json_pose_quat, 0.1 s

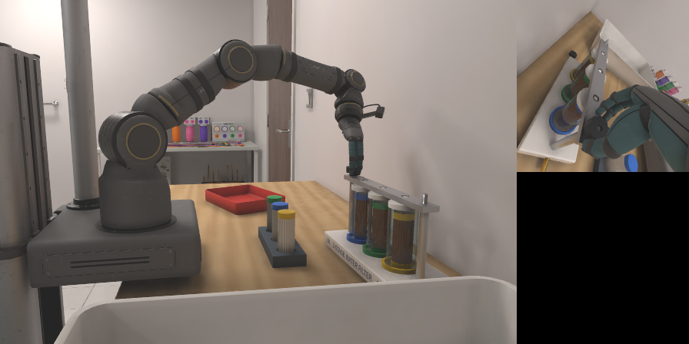R 533 72 185, 0 -1 -100, -35 -94 1, 37, tips 12 14 105, 20 64 105, 6 64 105. Base. Camera 144 -812 328, 18 97 -16, 98 -19 0
{"arm": {"position": [0.533, 0.072, 0.185], "rotation": [0.003, 0.984, -0.178, 0.001], "gripper": 0.037, "thumb": [0.012, 0.014, 0.105], "index": [0.020, 0.064, 0.105], "middle": [0.006, 0.064, 0.105]}, "base": [0.000, 0.000, 0.000]}

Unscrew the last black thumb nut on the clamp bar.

{"arm": {"position": [0.533, 0.072, 0.184], "rotation": [-0.001, 0.986, -0.169, 0.001], "gripper": 0.032, "thumb": [0.012, 0.018, 0.105], "index": [0.020, 0.061, 0.105], "middle": [0.005, 0.061, 0.105]}}
